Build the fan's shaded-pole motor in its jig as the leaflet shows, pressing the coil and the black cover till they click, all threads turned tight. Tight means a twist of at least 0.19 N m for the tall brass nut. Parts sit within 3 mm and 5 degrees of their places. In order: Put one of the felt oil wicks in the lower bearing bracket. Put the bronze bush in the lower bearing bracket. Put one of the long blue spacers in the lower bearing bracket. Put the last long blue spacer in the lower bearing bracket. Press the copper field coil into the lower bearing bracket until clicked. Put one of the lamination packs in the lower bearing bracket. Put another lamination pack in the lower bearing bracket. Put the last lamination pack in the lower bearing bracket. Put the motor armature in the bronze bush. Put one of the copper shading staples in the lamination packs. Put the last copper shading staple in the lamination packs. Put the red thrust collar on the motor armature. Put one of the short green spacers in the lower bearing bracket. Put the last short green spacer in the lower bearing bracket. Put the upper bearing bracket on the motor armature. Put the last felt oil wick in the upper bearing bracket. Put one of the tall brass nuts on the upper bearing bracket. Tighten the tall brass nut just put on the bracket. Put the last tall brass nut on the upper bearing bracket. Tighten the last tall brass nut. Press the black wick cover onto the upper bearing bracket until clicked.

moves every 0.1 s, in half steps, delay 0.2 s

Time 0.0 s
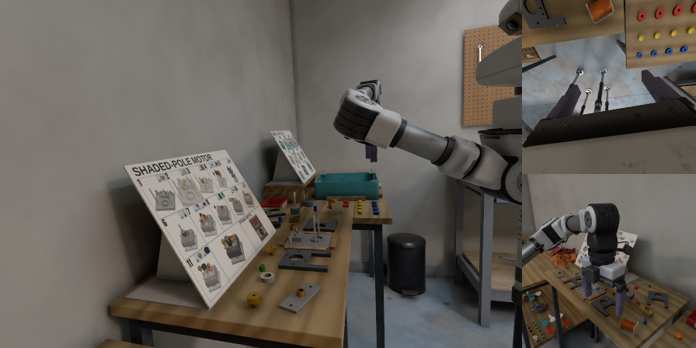C508 R594532505501600500522500598110e557496425

hold
B505500497
B518499488
B535498478
B547498470
B549498470
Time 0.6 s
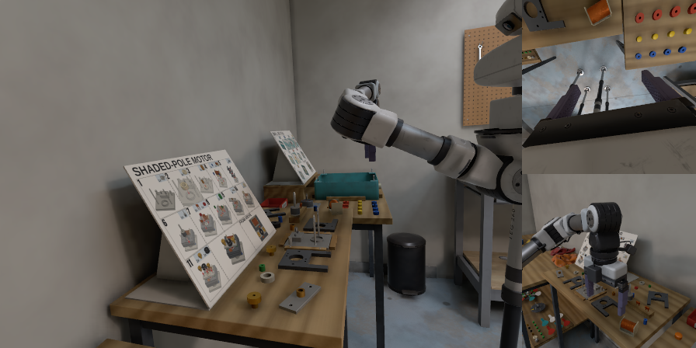C508 R590531511500600500526500597110e552496431

B539499475
B522499486
hold
hold
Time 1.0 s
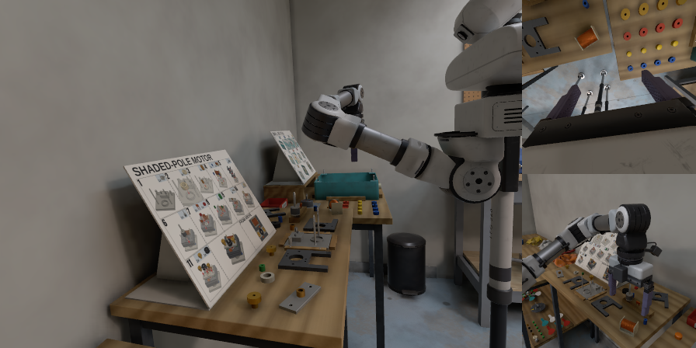C508 R583532521501600499532500595110e539496445

hold
hold
hold
hold
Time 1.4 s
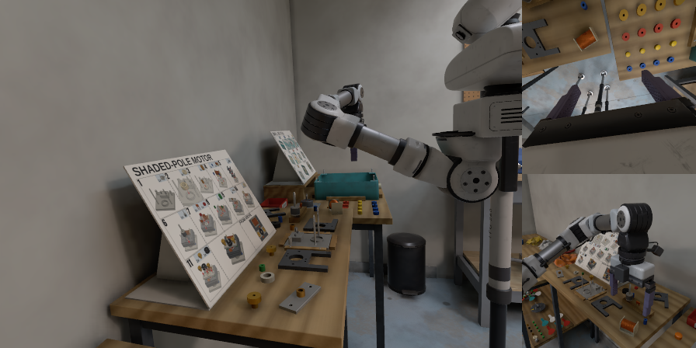C508 R584532520501600499531500595110e540496445

R487502481500496500500
R473506459500492500460
R453514429500482500460
R441524406500474500460
R432532390500466500460
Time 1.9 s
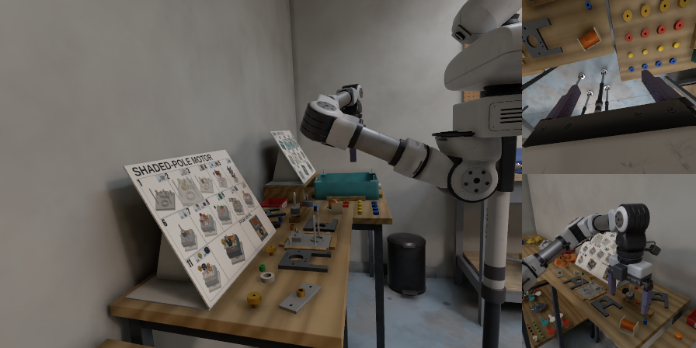C508 R581532515501600500528500596110e537497437

R427534384500462500460
R424532383498458501473
R424530383498454501500
R423530385498450501500e533516352
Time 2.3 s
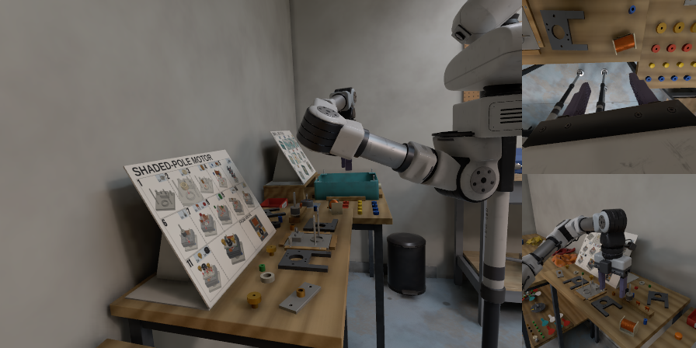C508 R565539491501600500501500600052e534504409

R421528386500448500500e557498351
R421528386500448500500e566500362
R421526384500448500500
R417526386498450501500
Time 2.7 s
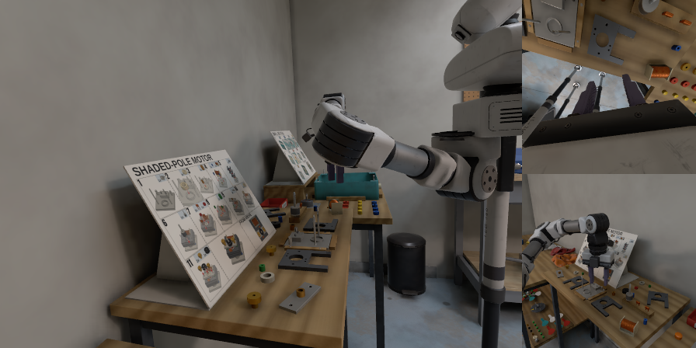C508 R552544471500600501471500596047e543506380

R416526388498450501500e578500404
R416526388498452501500e580490419
R418524388498454501500e572498431
R416526388500460500500
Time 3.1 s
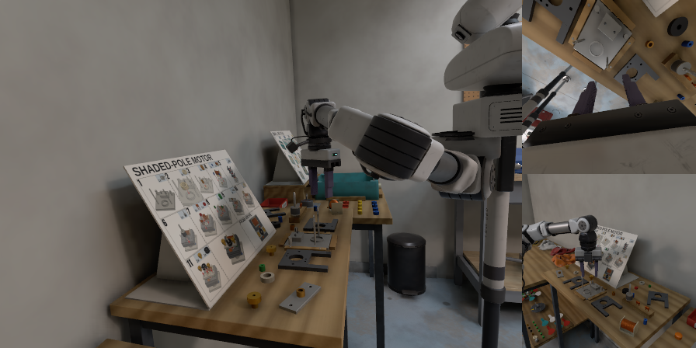C508 R536550448501600501439500580047e558508360

R416530388500464500500
R417532390500472500500
R417534390498480501500
R418538394498490501500
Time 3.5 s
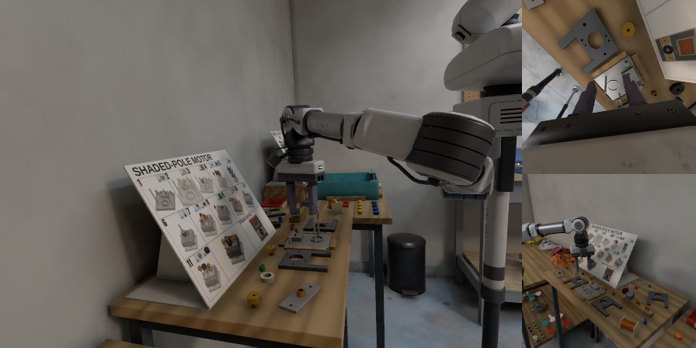C508 R519555426501600501420500560047e568513350

R423542399
R435544413
R449542429
R467538455
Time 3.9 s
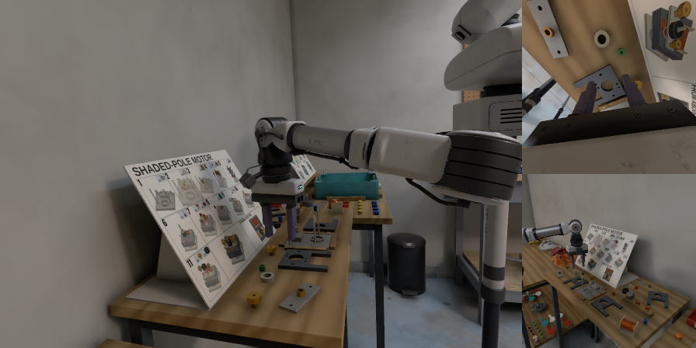C508 R504563405501600501416501554047e571520346

R481530476
R492518492
hold
hold
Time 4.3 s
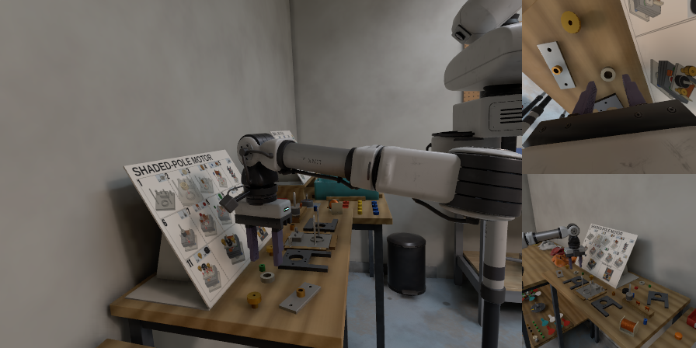C508 R498570396501600500416500555047e571523345

hold
hold
R503514501
R503528501500498500500
R503534501
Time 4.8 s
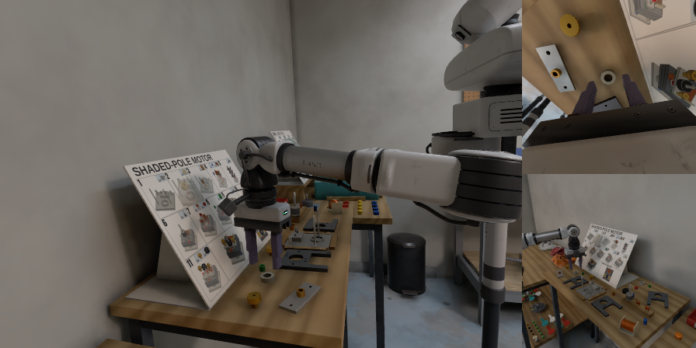C508 R498570396500600500417500555047e571524345

R502528499
R500518500
hold
R501502502
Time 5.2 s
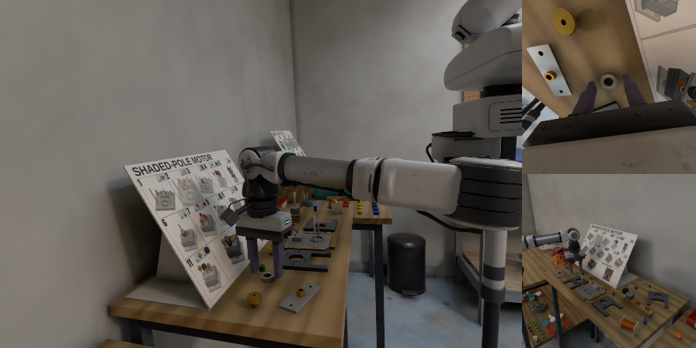C508 R498576396500600500416500554047e572526345

hold
R500500500500500500478
hold
R500500500
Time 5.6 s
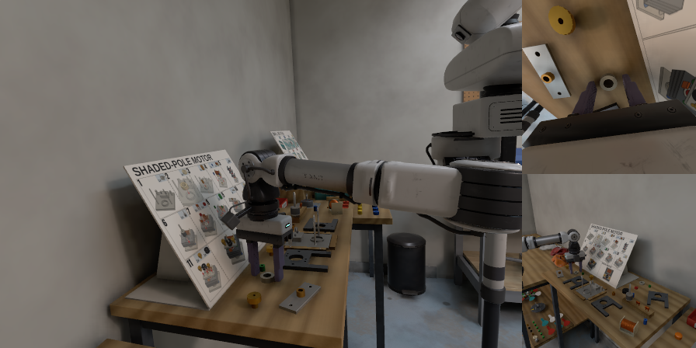C508 R498577397500600500416500554047e572527345

hold
hold
hold
hold
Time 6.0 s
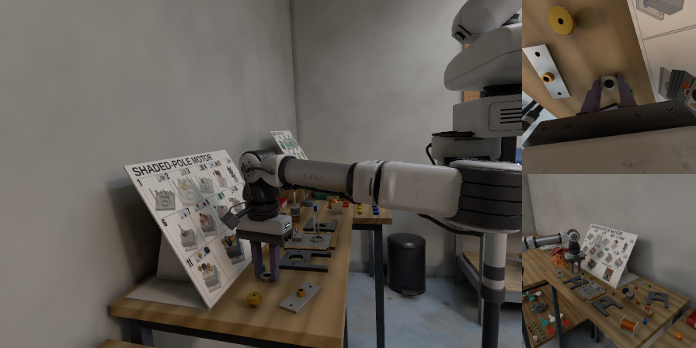C508 R498577397500600500416500554029e572527345

hold
R508486503500504500500
R521472508500508500500
R554462522500522500500
R584462537500536500500
R610466552500554500500
R620470563500564500500
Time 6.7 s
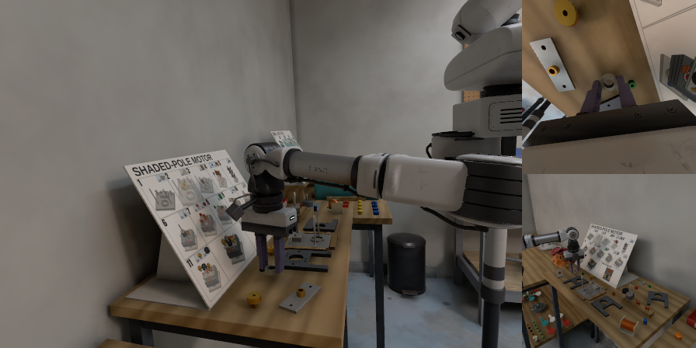C508 R505572400500600500422500562029e576524342

R620478574501570497500e528464494
R613482583501568497500e511458504
R597490597499556498500
R574498607501542497500
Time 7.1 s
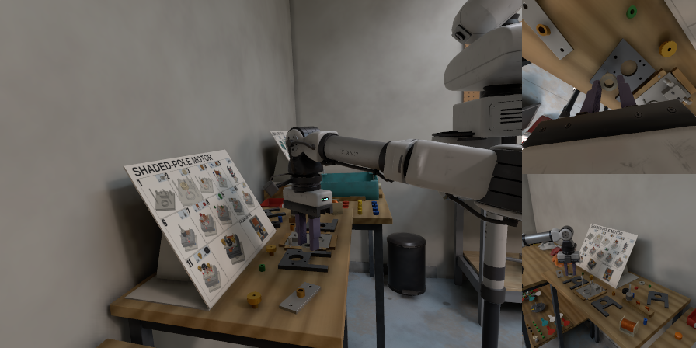C508 R531565414500600500460500592029e582518341

R532506608501524497500
R494512601
R466518581
R459522560
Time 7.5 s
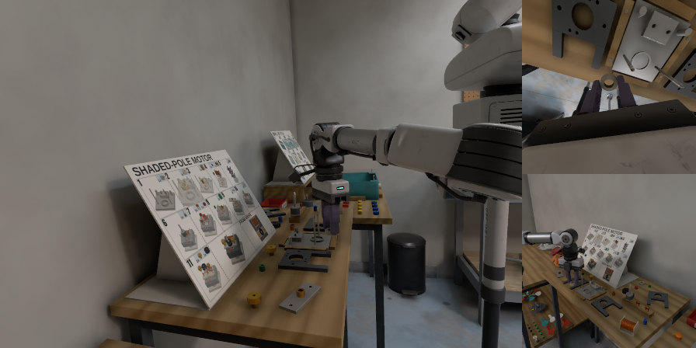C508 R540565432501600500479500598029e568515349

R471522534501500502500
R489522516
R500514504
hold
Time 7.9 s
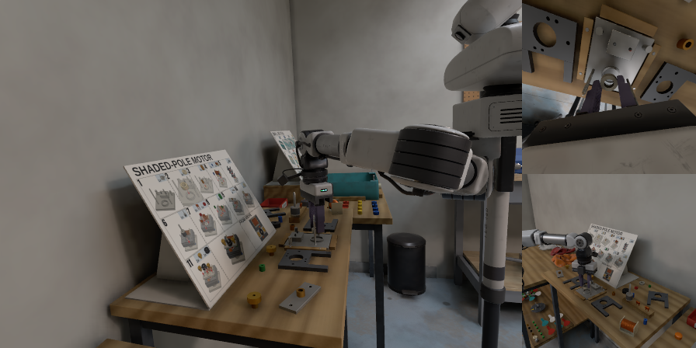C508 R533570443501600500479500598029e559515356

hold
hold
R502506499
R502512499
R500516500
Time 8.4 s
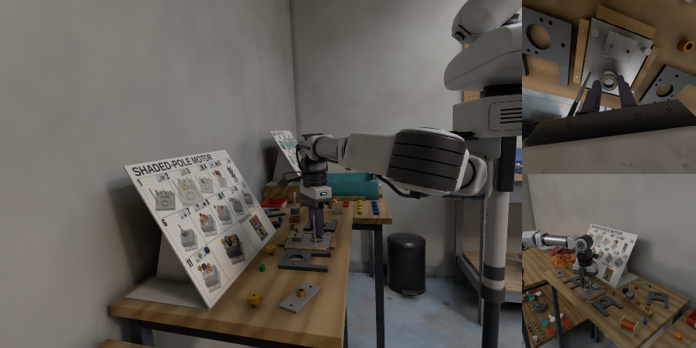C508 R534571443500600500479500598029e559516356

R500512500
R500508500
hold
hold
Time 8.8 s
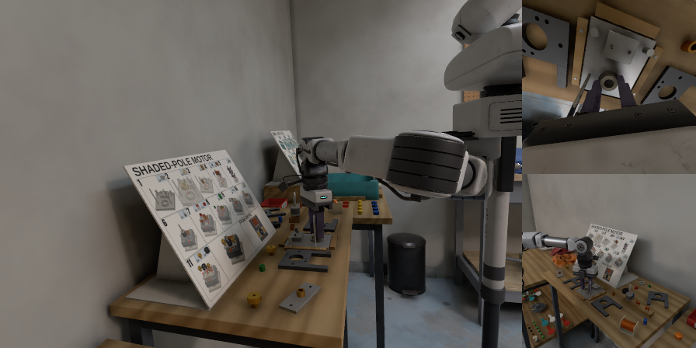C508 R534574443500600500479500598029e559517356

hold
R500502500
hold
R500504500
R500502500500500500510
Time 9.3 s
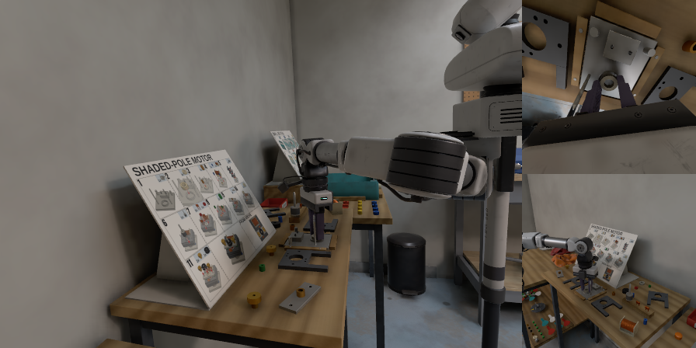C508 R534574443500600500479500598029e559517356

R500502500500500500508
hold
hold
hold
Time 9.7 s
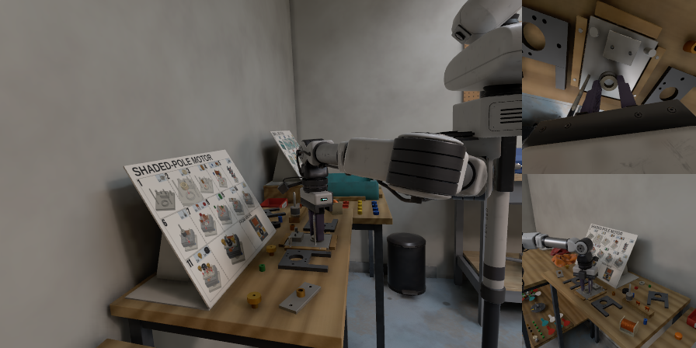C508 R534575443500600500479500598039e559517356

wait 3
R498486505500504500500
R494474516500510500496
R477468543500532500500
R460472572500556500500
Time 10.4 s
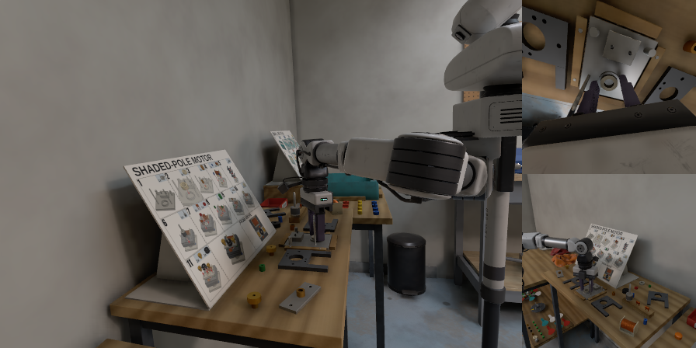C508 R533572444500600500482500598037e558516357

R451478596500578500500
R452486604500586500500
R460492598500578500500
R470498585500560500500
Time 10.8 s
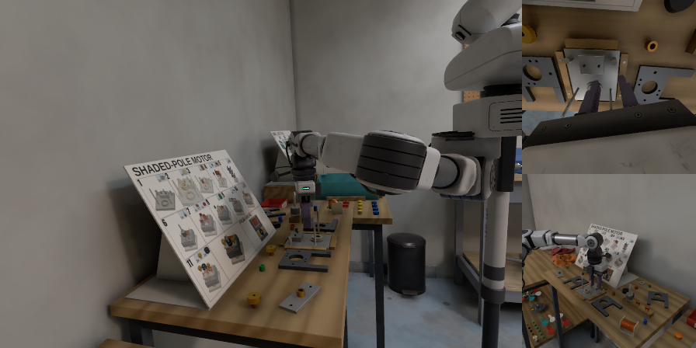C508 R526568458501600500521500598033e544517373

R481506556501534502500
R490512531501514502500
R496510511
hold
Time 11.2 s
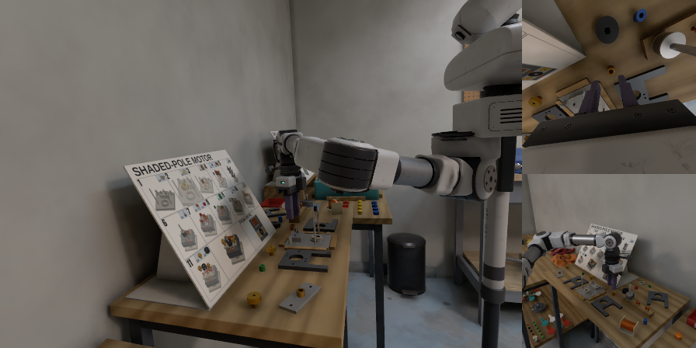C508 R520568473501600500554500584033e537518385

hold
R500500500
hold
R500508500
R500522500
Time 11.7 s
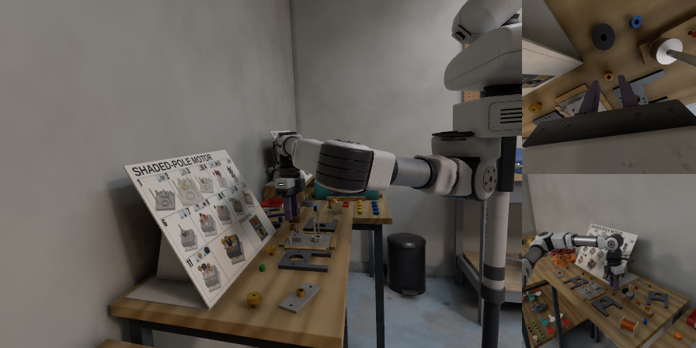C508 R520569474500600500554500584033e537519385

R500530500
R500530500
R500522500
R500512500
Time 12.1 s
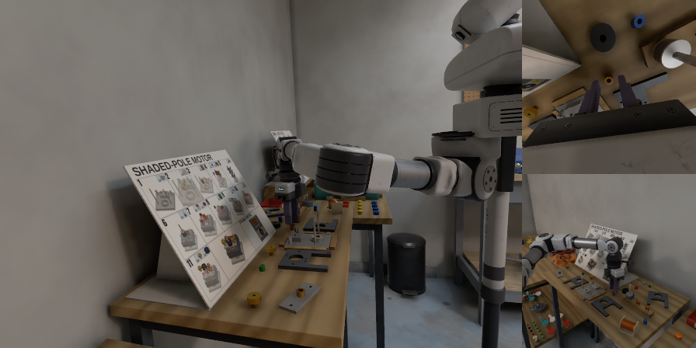C508 R520574474501600500554500584033e536521385

hold
R500502500
R500502500500502500477
hold
hold
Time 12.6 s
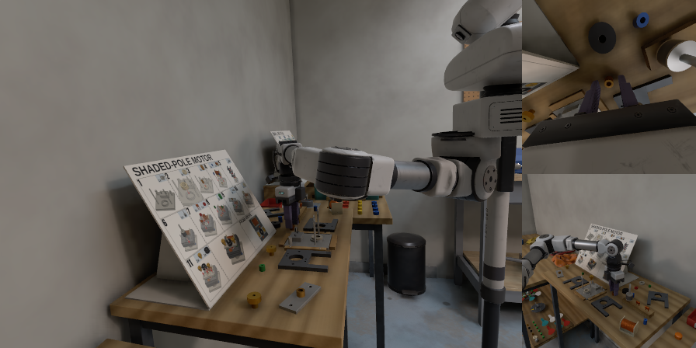C508 R520576474500600500554500584033e536522385

hold
hold
hold
hold
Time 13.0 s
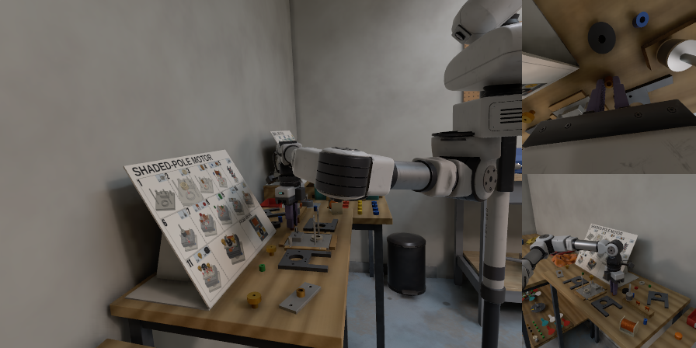C508 R520576474500600500555500583015e536522385

hold
R505480498
R513462490
R522450460
R526452425
R523464398
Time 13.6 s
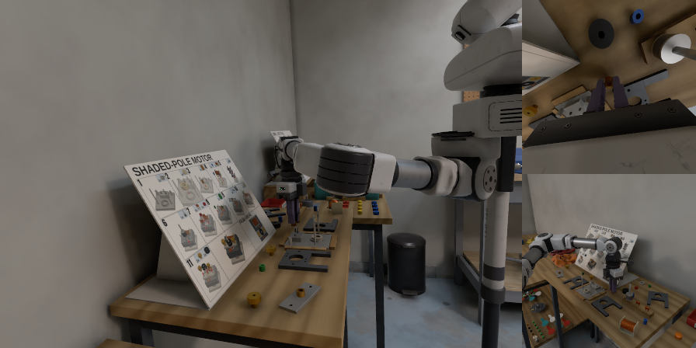C508 R523569469500600500555500583015e538519382

R516478392
R510496408
R511506432
R529512452
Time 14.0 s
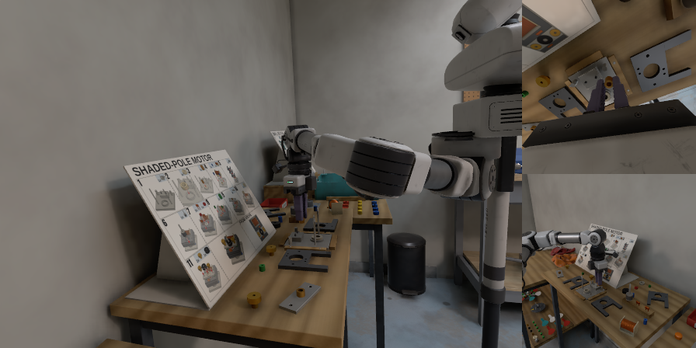C508 R526565450500600501555499583015e550519365

R543512464
R538516477
R523518488
R509514496
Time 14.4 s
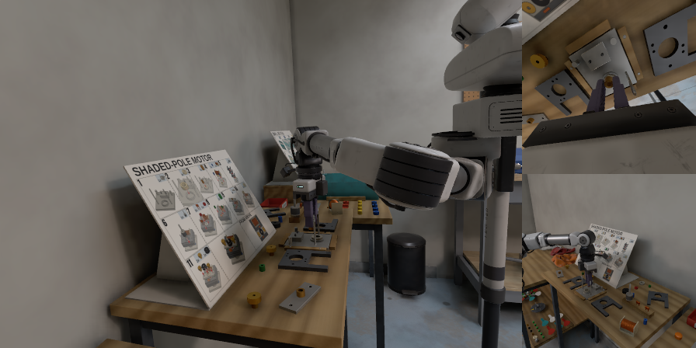C508 R533568444500600501555499583015e556521357

hold
hold
R500506500
R500512500
R500516500
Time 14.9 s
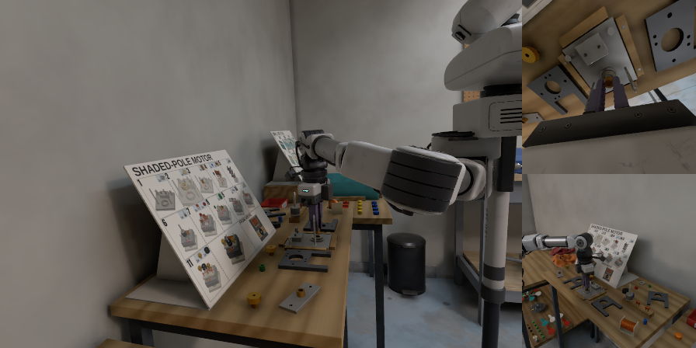C508 R534569443500600500555499583015e557522356

R500512500
R500508500
hold
hold
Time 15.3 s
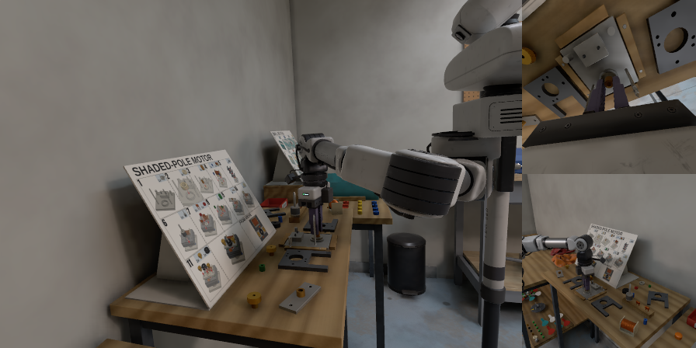C508 R534571443500600500555499583015e557524356

hold
R500506500
R500510500
R500510500
R500506500500500500510
